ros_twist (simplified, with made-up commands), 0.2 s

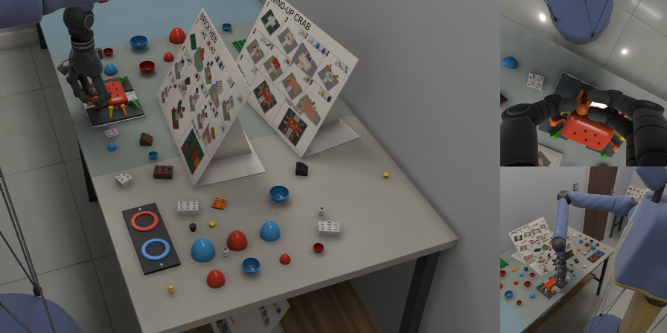R 511 36 850, 0 0 -100, 4 100 0, 16, tips 0 -21 158, 15 18 160, -15 17 160. Base. Camera -355 -1361 1999, 55 51 -66, 68 -73 1

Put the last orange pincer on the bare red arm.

twist: {linear: {x: -0.001, y: 0.004, z: -0.007}, angular: {x: 0.00, y: 0.00, z: 0.00}}
gripper: {position: 0.001}
thumb: {thumb_x: 0.000, thumb_y: 0.000, thumb_z: 0.000}
index: {index_x: 0.000, index_y: 0.000, index_z: 0.000}
middle: {middle_x: 0.000, middle_y: 0.000, middle_z: 0.000}
cmd_vel: {linear: {x: 0.000, y: 0.000}, angular: {z: 0.00}}
